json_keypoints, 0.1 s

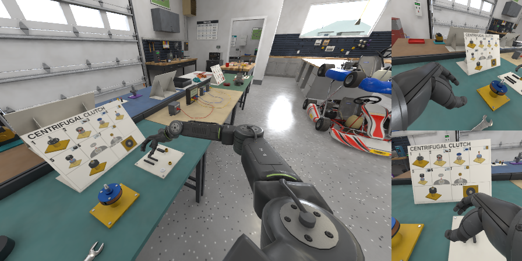R 628 -192 114, -7 69 -72, 99 10 0, 45, tips 13 12 104, 20 69 105, 5 69 105, -9 34 55, -18 33 50. L 431 232 203, 20 -72 -67, -97 -26 -1, 18, tips 13 -18 105, 12 -61 106, 5 -37 62, -8 -33 55, -18 -33 50. Base. Camera 120 -59 544, 63 -55 -55, -66 -75 0
{"right": {"points": [636.6, -275.4, 200.7, 595.4, -195.8, 114.6, 659.8, -189.0, 114.3], "thumb": [12.6, 11.7, 104.5], "index": [19.7, 68.7, 105.5], "middle": [5.4, 69.5, 105.1], "ring": [-8.9, 34.0, 55.3], "little": [-18.0, 33.3, 50.0]}, "left": {"points": [407.8, 318.0, 282.6, 413.0, 226.8, 202.5, 449.8, 236.6, 202.7], "thumb": [12.6, -18.1, 104.6], "index": [12.3, -60.7, 105.8], "middle": [5.3, -36.9, 62.0], "ring": [-8.2, -33.5, 55.3], "little": [-18.2, -32.9, 49.7]}, "base": [0.0, 0.0, 0.000]}

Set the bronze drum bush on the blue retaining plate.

{"right": {"points": [641.3, -331.0, 179.8, 617.3, -245.5, 92.5, 683.3, -253.1, 92.3], "thumb": [12.7, 10.4, 104.4], "index": [19.7, 68.3, 105.5], "middle": [5.4, 69.3, 105.1], "ring": [-8.3, 34.0, 55.9], "little": [-17.9, 32.8, 50.7]}, "left": {"points": [407.9, 317.9, 282.6, 413.1, 226.7, 202.5, 449.9, 236.6, 202.7], "thumb": [12.8, -17.9, 104.6], "index": [12.7, -60.7, 105.7], "middle": [5.2, -36.6, 61.5], "ring": [-8.2, -33.5, 54.9], "little": [-17.8, -33.0, 49.3]}}
